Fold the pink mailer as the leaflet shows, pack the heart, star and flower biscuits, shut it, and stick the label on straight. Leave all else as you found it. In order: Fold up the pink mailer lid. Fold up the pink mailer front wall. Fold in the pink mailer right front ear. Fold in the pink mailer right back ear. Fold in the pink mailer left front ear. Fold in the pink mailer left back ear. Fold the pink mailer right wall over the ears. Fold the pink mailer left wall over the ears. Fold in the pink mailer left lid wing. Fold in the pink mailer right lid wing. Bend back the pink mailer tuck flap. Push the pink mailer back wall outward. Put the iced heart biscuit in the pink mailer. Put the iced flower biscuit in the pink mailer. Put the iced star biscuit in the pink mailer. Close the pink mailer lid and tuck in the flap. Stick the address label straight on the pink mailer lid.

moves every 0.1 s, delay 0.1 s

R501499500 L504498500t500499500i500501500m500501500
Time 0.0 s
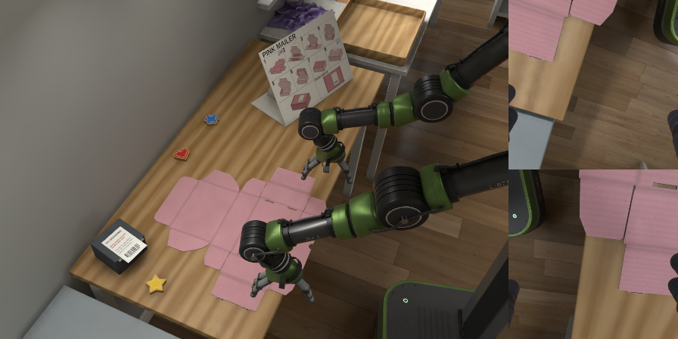C549 R562818528500600500401500517126t500425646i512574647m488574647e625730524 L523805415500600500599500483126t500575645i512426647m488426647e579703414

R500501498497497503500 L503502505501499502500t500491500i500509500m500509500e508512501
R496505496493493509500 L502509513502496506500t500488500i500512500m500512500e519527503
R493508493490488514500 L502519523503493511500t500489500i500511500m500511500
R491510491487485519500 L501526532504490515500t500489500i500511500m500511500
R491508490486482521500 L501529536505489516500t500489500i500511500m500511500
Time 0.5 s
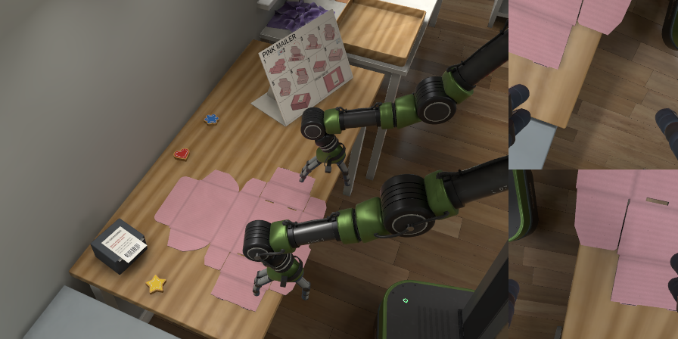C549 R560820527491599492401492509126t500425646i512574647m488574647e628732524 L522809420494600502599507488107t500563646i512438647m488438647e584709415

R491507489487481522500 L500527536506488516500t500489500i500511500m500511500
R492504490488480522500 L501525534507488515500t500499500i500500499m500500499
R493502491490480521500 L502523534507487515500t500491500i500506500m500506500
R495499492491481520500 L504522534508486515500t500497500i500504500m500504500
R497497492493481520500 L506520536509484515500
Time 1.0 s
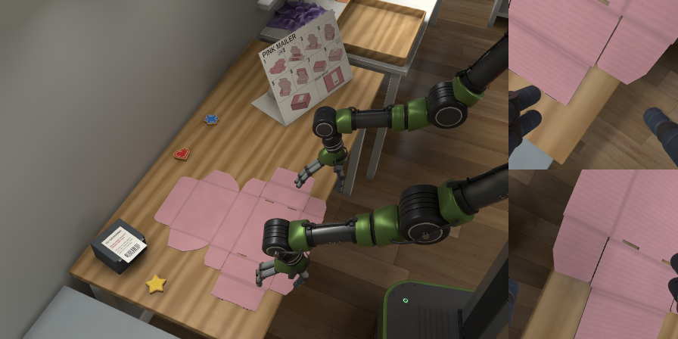C549 R556822522469590470407464488126t500425646i512574647m488574647e637737525 L521819434472596506596527505085t500551646i512449647m488449647e596722418

R499495492494481521500 L509518536511483514500t500494500i500506500m500506500
R500494493495480521500 L512515537512481514500t500483499i500513500m500513500
R502493494497479521500 L515512535513481513500t500495500i500504500m500504500
R503491494498479522500 L518509534514480513500t500505500i500496500m500496500
R505490495499479522500 L520505530515480511500
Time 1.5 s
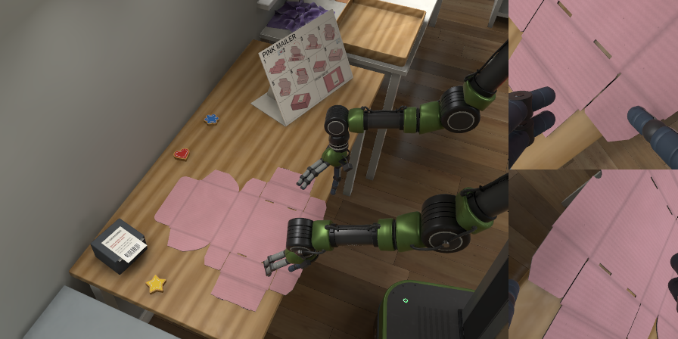C549 R555820519456577453427439469126t500425646i512574647m488574647e647741524 L524826448453588510585542532064t500540646i512459647m488459647e610732420

R507489496501479522500 L522502528515480510500
R508489497502479521500 L524498525516480509500
R509489497504480520500 L526495522516480507500
R510488498505480520500 L528493519517480506500
R511488499506480520500 L529490517517480505500
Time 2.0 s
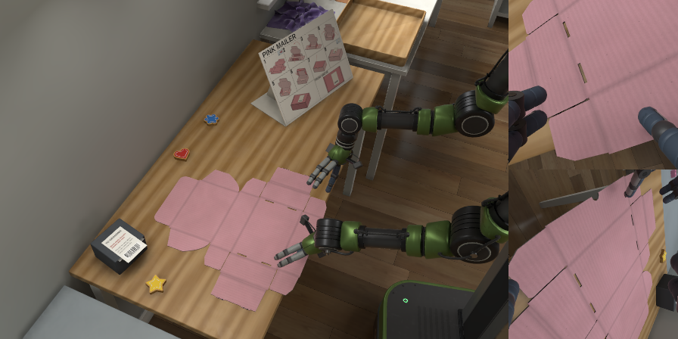C549 R557815517451563440462423449126t500425646i512574647m488574647e659744523 L533826460438578511564541565079t500549646i512452647m488452647e632742418

R513488500507480520500 L532488515518480504500
R513487501509480520500 L534485513519480503500
R515486502511480520500 L536482510520480502500
R516486503513480521500 L538479508521479501500
R516486503513481520500 L537478506520480500500
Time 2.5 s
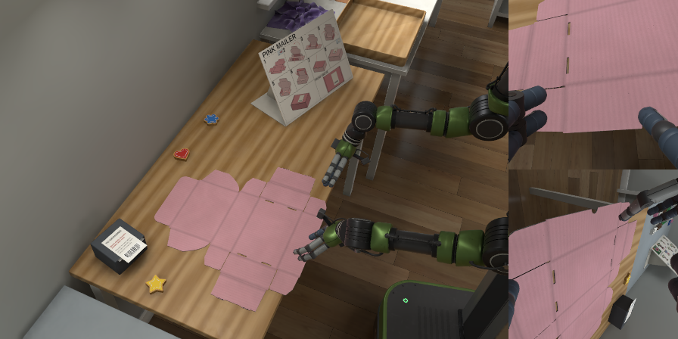C549 R562810517453558434495423436126t500425646i512574647m488574647e668745521 L544821465433573512544526586079t500549646i512452647m488452647e647745414

R515488504513483518500 L534479504519483499500
R511490503510488513500 L525484502514488499500
R507494502506493508500 L515491501
L507496500504497500500
hold
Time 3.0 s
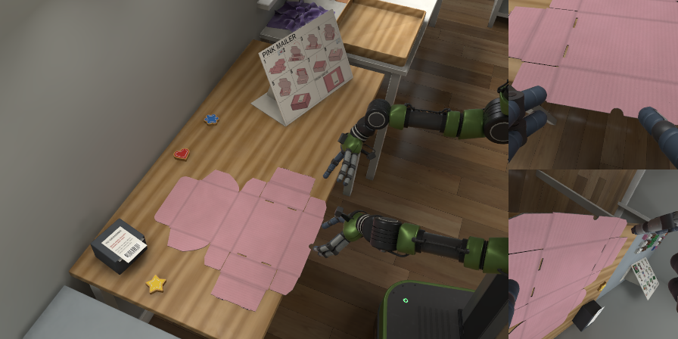C549 R566807519454558433522434428126t500425646i512574647m488574647e677745519 L554814466431571513526508596079t500549646i512452647m488452647e662745408

hold
hold
hold
hold
hold
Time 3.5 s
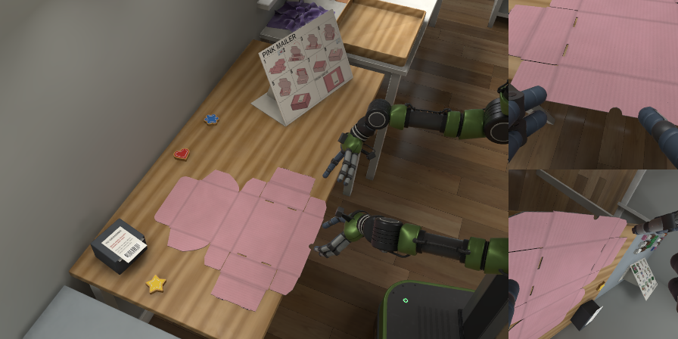C549 R566807519453558433523435428126t500425646i512574647m488574647e677745519 L555815466431571514526507596079t500549646i512452647m488452647e663745408

R502499499 L501499500
hold
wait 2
B500501499
B503509493
L501499499 B508522482
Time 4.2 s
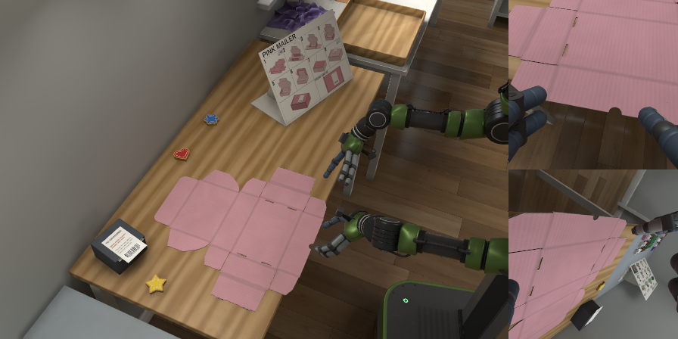C549 R567806519453558433523435428126t500425646i512574647m488574647e678745518 L555814467431571514526507596079t500549646i512452647m488452647e663745408

B513536470
B516546461
B519553455
B520555453
B520553456
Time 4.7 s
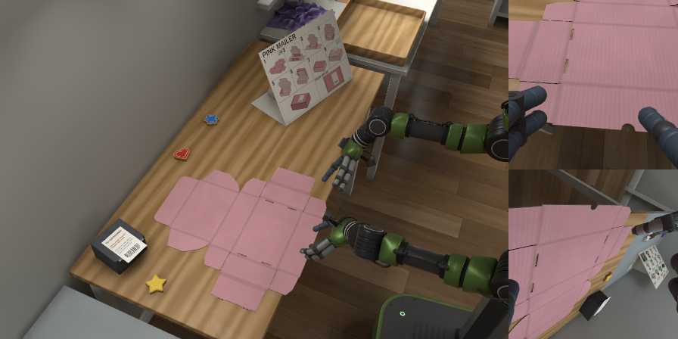C549 R563806513445558440513435425126t500425646i512574647m488574647e674745501 L544814463433571523538507592079t500549646i512452647m488452647e647745393

B517545462
B512534470
B507520481
B503508493
hold
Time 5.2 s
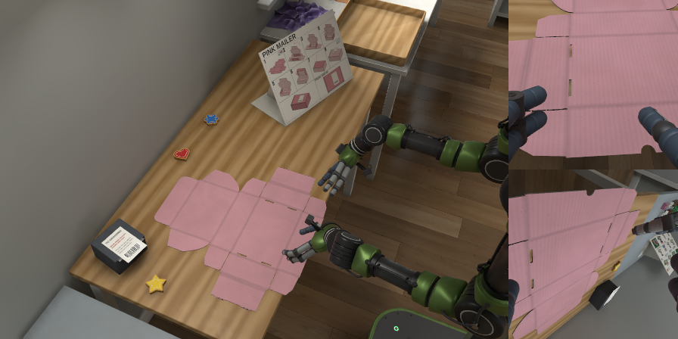C549 R558807509439558446505435424126t500425646i512574647m488574647e667745483 L534815462436571530549506587079t500549646i512452647m488452647e626745379

hold
hold
hold
hold
hold
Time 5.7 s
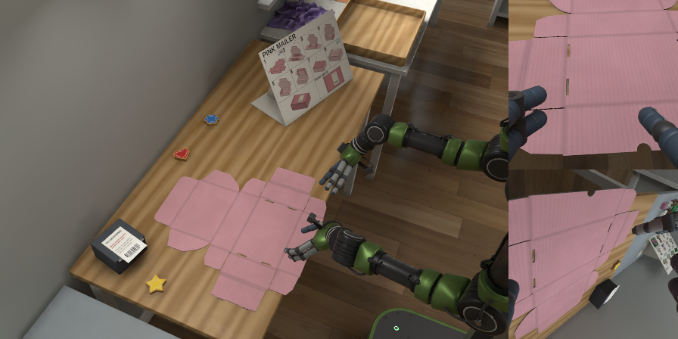C549 R559806510439558446505435425126t500425646i512574647m488574647e667745483 L535814462436571530548507587079t500549646i512452647m488452647e626745379

hold
hold
hold
hold
hold
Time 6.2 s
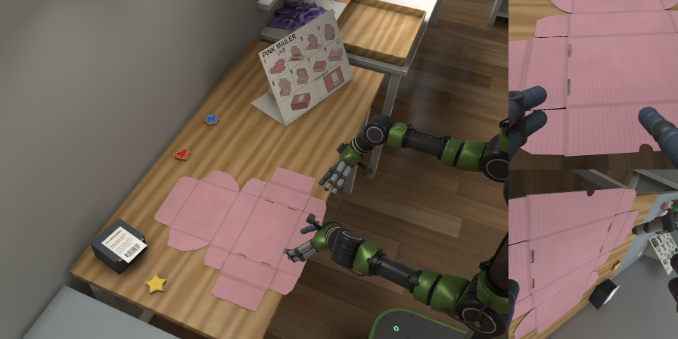C549 R559806510439558446505435424126t500425646i512574647m488574647e667745483 L535814462436571530548507587079t500549646i512452647m488452647e626745379

hold
hold
hold
hold
Re501505500 Le501505499
hold
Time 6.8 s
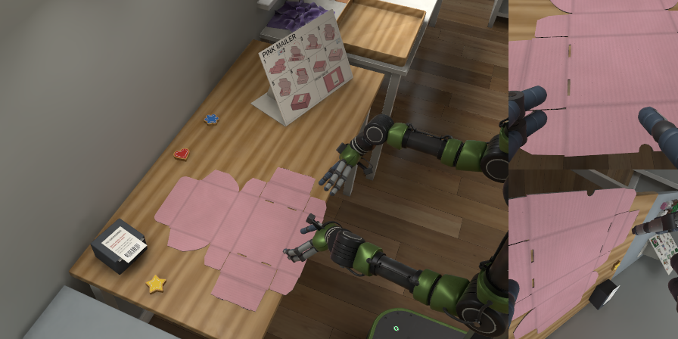C549 R559806510439558446505435424126t500425646i512574647m488574647e667745483 L535814462436571530548507587079t500549646i512452647m488452647e626745379

R501499499e502511499 L501499499e503511498
Re502512499 Le503512498
Re502515499 Le503515497
Re502516499 Le503516497
Re501518499 Le503517497
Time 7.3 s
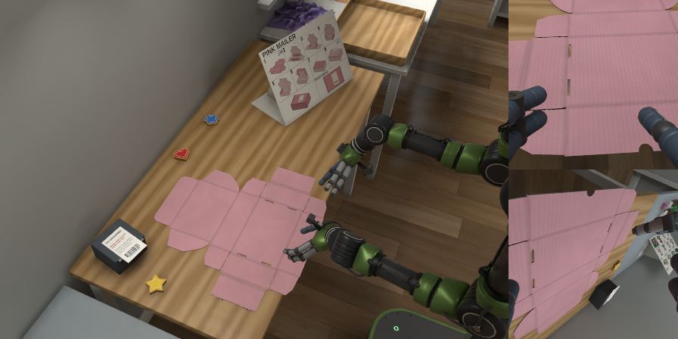C549 R559806510439558446505435424126t500425646i512574647m488574647e668749483 L535814462436571530548507587079t500549646i512452647m488452647e627749378

R501498500e501519499 Le503519497
Re501521499 Le503521497
Re501523500 Le503523497
Re500525500 L501498500e503524497
Re500526500 Le503526498
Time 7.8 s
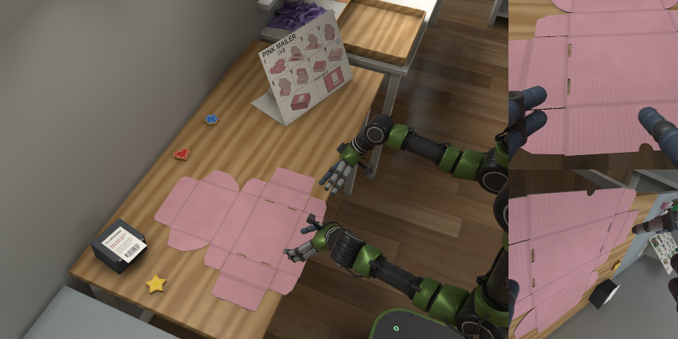C549 R559806510439558446505435424126t500425646i512574647m488574647e668757482 L535814462436571530548507587079t500549646i512452647m488452647e628756377

Re499527500 Le502527498
R500499499e499528501 Le502528498
Re498529501 Le501528499
Re497529502 Le501529499
Re497529502 Le500529500
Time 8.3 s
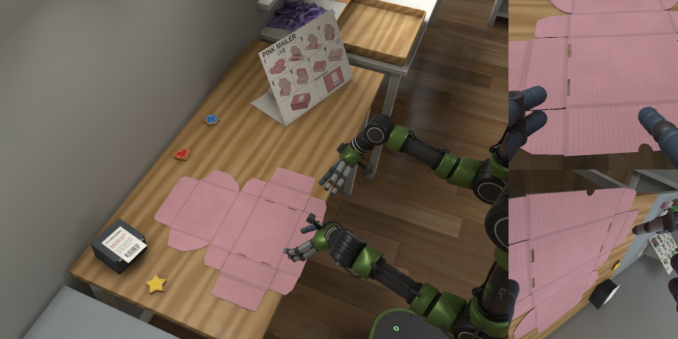C549 R559806510439558446505435424126t500425646i512574647m488574647e668767482 L535814462436571530548507587079t500549646i512452647m488452647e630767376

Re496529502 Le500529500
Re496529503 Le499529501
Re495529503 Le498529501
Re494529504 Le498529502
Re493529504 Le497529502
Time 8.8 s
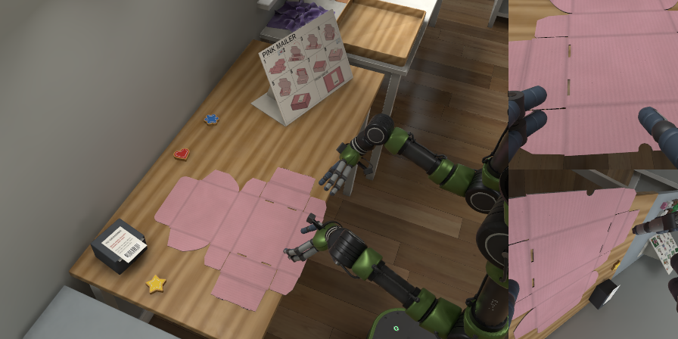C549 R559806510439558446505435424126t500425646i512574647m488574647e667779483 L535814462436571530548507587079t500549646i512452647m488452647e630778376

Re493529505 Le497529503
Re492529505 Le496529503
Re492529505 Le495529504
Re491528506 Le495529505
Re490528506 Le494529505
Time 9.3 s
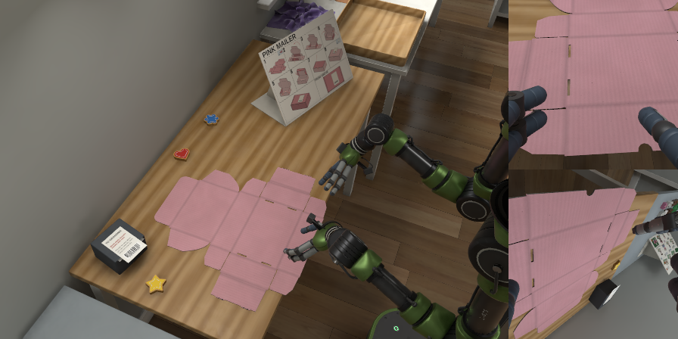C549 R559806510439558446505435424126t500425646i512574647m488574647e664790484 L535814462436571530548507587079t500549646i512452647m488452647e629790377

Re489528507 Le493529505
Re489528507 L500500499e493529506
Re488528507 Le492529506
Re487527508 Le492529507
Re487527508 Le491529508
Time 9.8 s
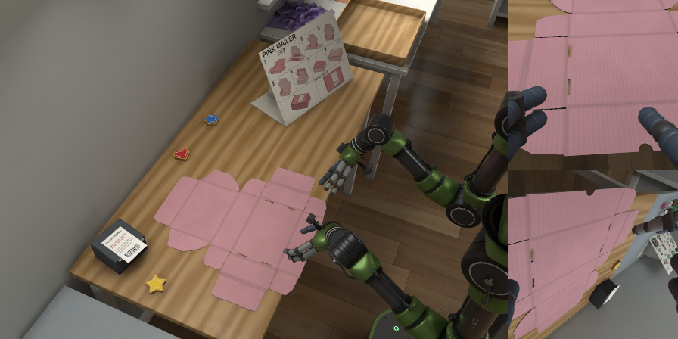C549 R559806510438558446505435424126t500425646i512574647m488574647e661801487 L535814462436571530548507587079t500549646i512452647m488452647e626801379

R501500499e487526508 Le491528508
Re488523508 Le491525507
Re489520507 Le492521507
Re490516506 Le493518506
R501500500e491514506 Le494516505
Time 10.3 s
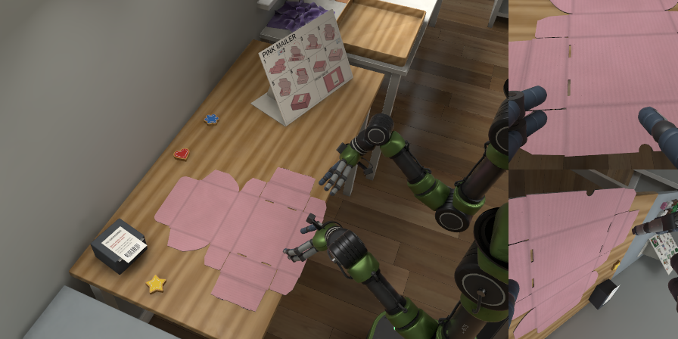C549 R559806510438558446505435424126t500425646i512574647m488574647e656811490 L535814462436571530548507587079t500549646i512452647m488452647e623811381

Re492512505 L501500500e494513505
Le495511504
hold
Re496506502 Le497507502
L501500499
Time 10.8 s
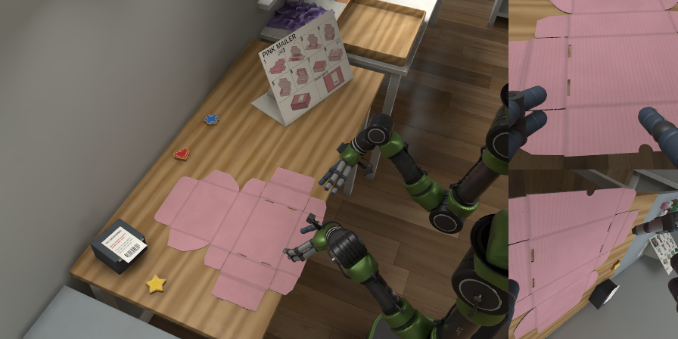C549 R559806510439558446505435424126t500425646i512574647m488574647e653815491 L535814462436571530548507587079t500549646i512452647m488452647e621816383

hold
hold
hold
R493503509497497500500 L496506505
R485507520494495500500 L490513511500499499500
R473512536490491500500 L482522519499499498500
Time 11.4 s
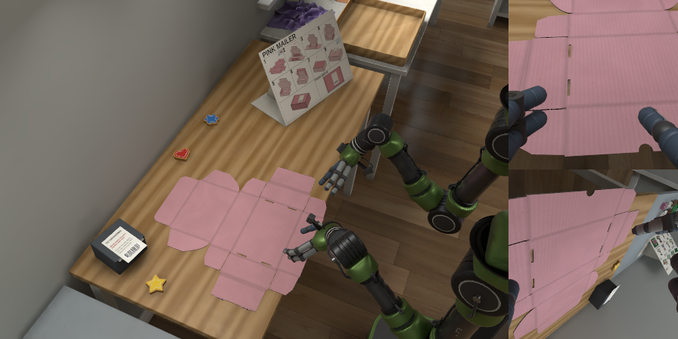C549 R559806510439557445505434425126t500425646i512574647m488574647e652816492 L535814462436571530548507587079t500549646i512452647m488452647e620818383

R465516547487489499500 L476529525499499497500
R459518555485487499500 L473534529499499497500
R458519557484486499500 L473535530499498497500
R460520555485487500500 L478534525
R465521548487489500500 L484531518499499499500
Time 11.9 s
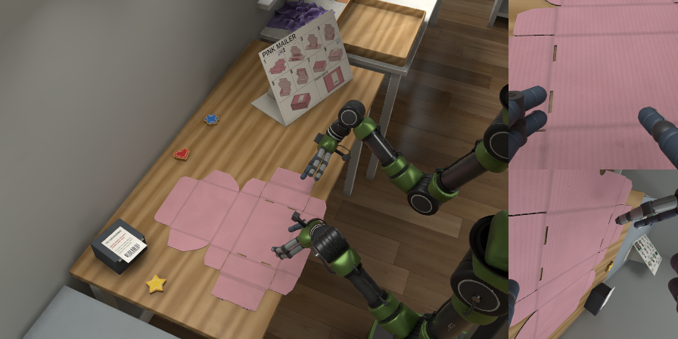C549 R545813527450547428515422439126t500425646i512574647m488574647e637810507 L526826472438573528547506588079t500549646i512452647m488452647e613817389

R475522534491492500500 L491527510
R486523520 L496523504
R494523508 L499519501
R498521502 L500516499
R500515500500500500500 L500511499
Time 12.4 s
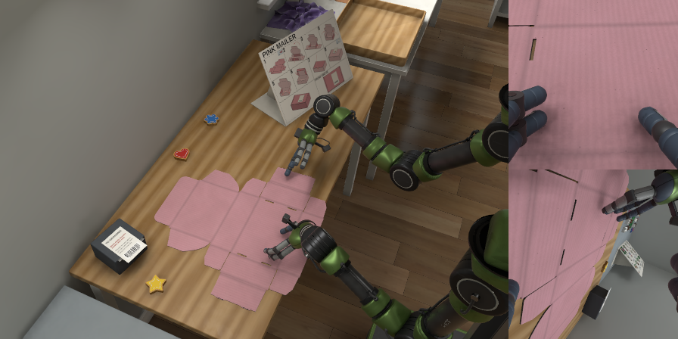C549 R536821540459537417521415452126t500425646i512574647m488574647e626800520 L521836476439574527546507588079t500549646i512452647m488452647e611817391

L501508498
R500507498t500497499
Rt500495498
Rt500493497
Rt500491497 Lm500501501
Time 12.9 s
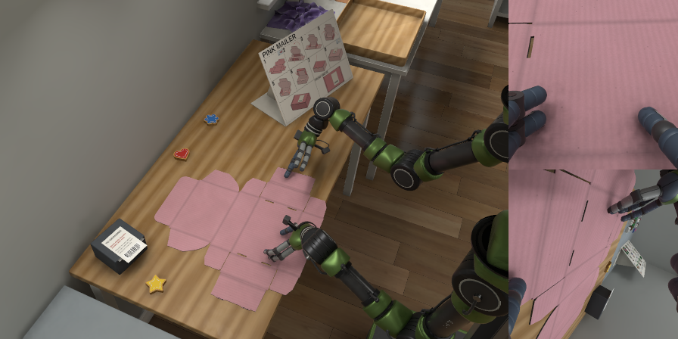C549 R535824541458538418522416450126t500431648i512574647m488574647e626800521 L521837477438573527546507588079t500548646i512452647m488451646e611816391

Rt500490496 Lt500501499
R504505494498500499500t500489495 L504508496
R509506492t500488494 L508509494t500501499
R516506489498501499500t500487494 L515509491500501498500t500501500
R524506485t500487494 L523509487
R532506482497502497500t500487494 L530508483501502497500
R537507480497503497500t500486494 L535508480500502497500
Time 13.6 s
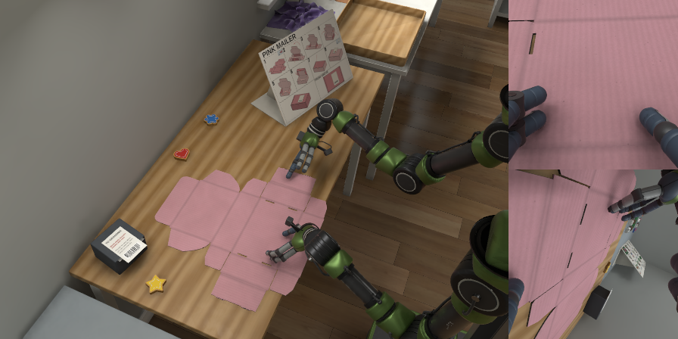C549 R538824539457538418523417449126t500429647i512574647m488574647e629803518 L524837475437573527547508588081t500549645i512452647m488451647e614817389

R540507479497503496500t500486494 L537508479500503497500m500503501
R540507479497503496500t500486493 L537508479
R537507480t500486493 L533508481500503497500m500503500
R533508482496502496500t500485492 L529508484m500503500
R527507485496502496500 L524508487
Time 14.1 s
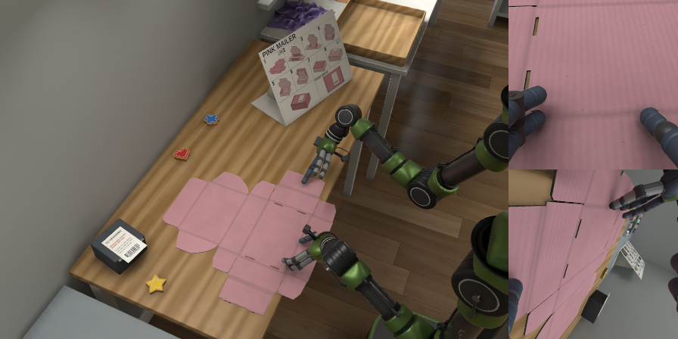C549 R552824533454538420521417448126t500428647i512574647m488574647e640810509 L537838468438573530550507586081t500550645i512452647m488451647e624817380

R522507488t500484492 L519508489500501498500t500499501m500504500
R515507491 L513508492
Rt500484492
Rt500484491
hold
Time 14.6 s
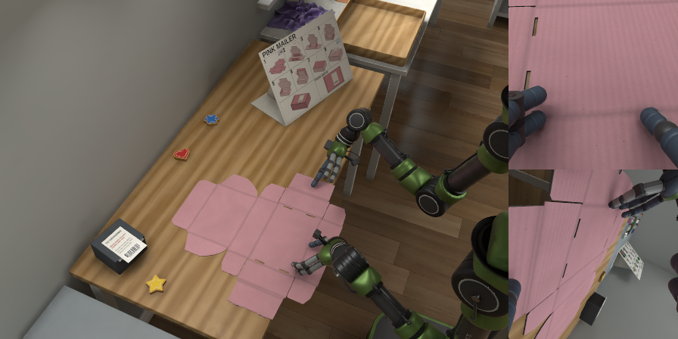C549 R558823529452538421521417448126t500426646i512574647m488574647e646813505 L543838465439573532552506585081t500550646i512452647m488451646e629817376

Rt500484491 Lt500499500i500501500
Lt500496500i500503500m500505500
R504507497497501495500 L503507498t500492500i500506500m500507500
R504501497t500483492 L503501498t500491500i500506500
R503495498 L501495499t500492500i500503500
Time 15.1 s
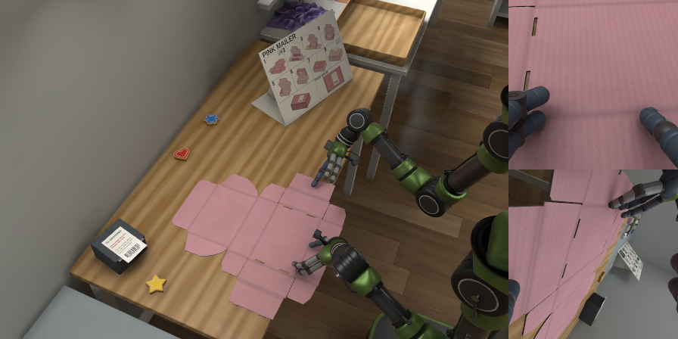C549 R558823529452538421521417448126t500426645i512574647m488574647e646813505 L543838465439573532552506585078t500549646i512456647m488451646e629817376

R494493504497500495500 L492492504499498498500t500496500i500499500m500505501
R484494510497499496500 L482491511500497499500t500501500m500502501
R478499513498498497500t500490493 L477495515t500506500i500495500m500496500
R479504512t500494496 L479503514500497500500t500506500m500496500
R486506507t500497497 L486505508
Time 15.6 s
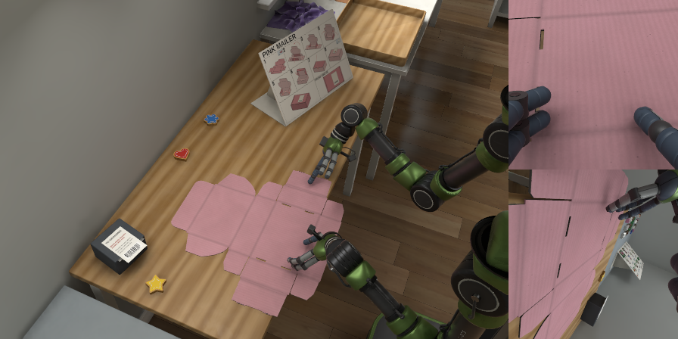C549 R554821532455538419519415450126t500416642i512574647m488574647e642811509 L538836468440574530550506586074t500546646i512455647m488454647e625818380

Rt500497498
Rt500497498 Li500499500
Rt500497498
Rt500498499
R500499499500500500500t500498499
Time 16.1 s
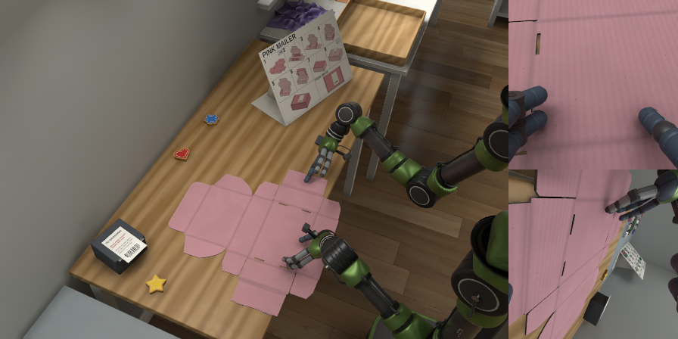C549 R552822533455538419518416450126t500421643i512574647m488574647e639809511 L536837470439574529549506587079t500549646i512453647m488452647e622818382

Rt500499500
R501499499
Rt500501500 L501499499
Rt500501501
R501501499t500502501 L501501499
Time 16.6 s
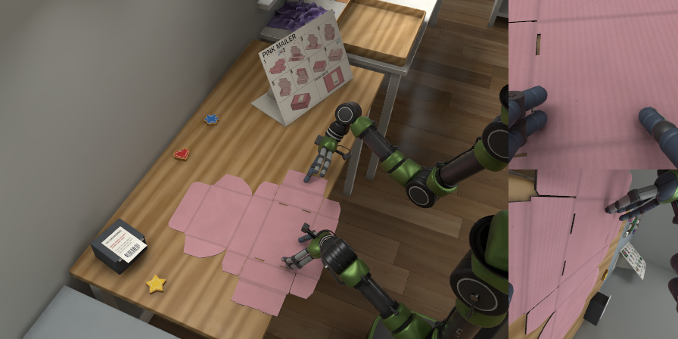C549 R552822533455539419518416450126t500421643i512574647m488574647e639809511 L535837470439574529549506587079t500549646i512452647m488452647e622818382

R500507498499499500500t500503502 L501506499
R500512498499499501500 L501509500
R500511498t500502501 L501509500
hold
R499508496498500499500
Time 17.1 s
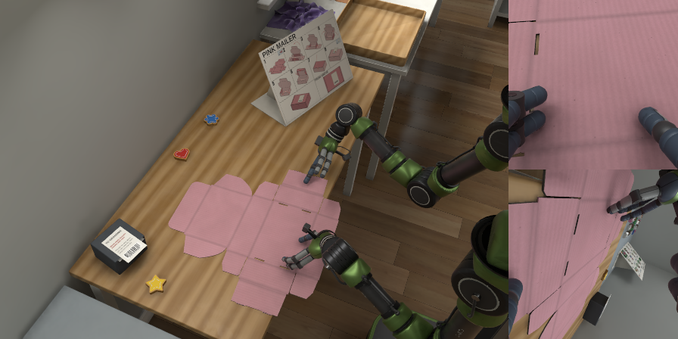C549 R552823534455538419520416449126t500428647i512574647m488574647e639809511 L536837470438573529549507587080t500548646i512452647m488451646e622817382

Rt500495498
R499506495t500494497 Lt500501500m500502501
Rt500492497 Lm500503501
R501506494t500491496 L501508498t500502500
R506506492t500490496 L503508496500501498500
R513506489496501499500t500489496 L507508493500502498500m500503501
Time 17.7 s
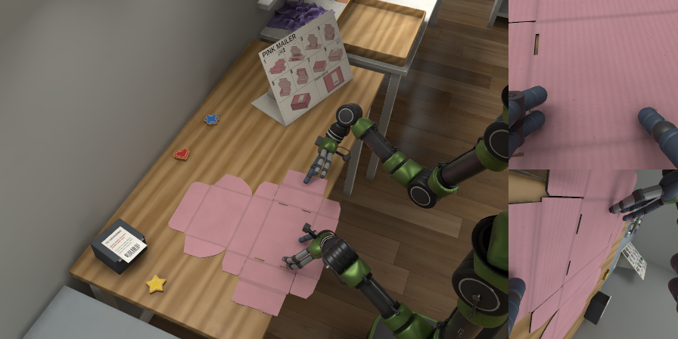C549 R552824534454539420520417448126t500430647i512574647m488574647e639810510 L536837470438573529549507587080t500549645i512452647m488451646e622817382

R523507484496503498500t500489495 L513508489500504498500m500503501
R531507481496505498500t500488495 L518508486500505498500m500503501
R535507478496506497500t500487494 L520508485500506498500
R535506479496506497500 L519508486500506498500
R530507482496505496500t500486493 L516508488500505497500
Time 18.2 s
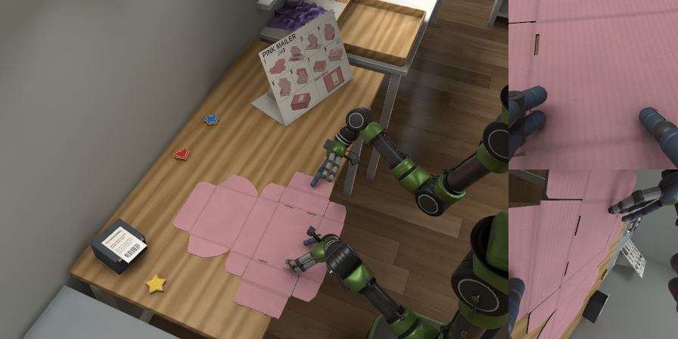C549 R560824529450538422519417447126t500429647i512574647m488574647e649814502 L540837466440573532554507584080t500549645i512452647m488451647e627817378

R523507486496504496500t500485493 L512508491500504497500
R515507491t500485492 L508508494m500504500
R509507494t500484492
Rt500484491
Rt500483491
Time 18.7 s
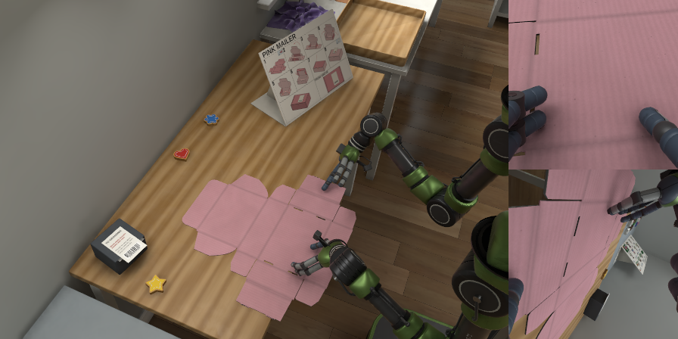C549 R567824526446538424517417447126t500428647i512574647m488574647e653816498 L543837464442573535558507581080t500549645i512452647m488452646e629817376

hold
Rt500483491
R502505499496500496500t500482491 Lm500504501
R498498502496499496500 L502506498
R492489506495497497500t500482491 L502505498
R486479511495496497500
R478473516495496499500 Lm500503501
